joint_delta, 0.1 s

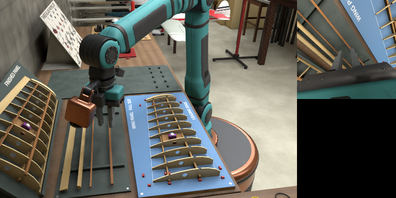R joints -43 5 97 0 77 -20, 530 445 65, -1 0 -100, -89 45 1, 24. Camera 536 1162 538, -16 -86 -49, -98 19 0

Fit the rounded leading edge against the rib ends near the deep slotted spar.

R524518478496502367500
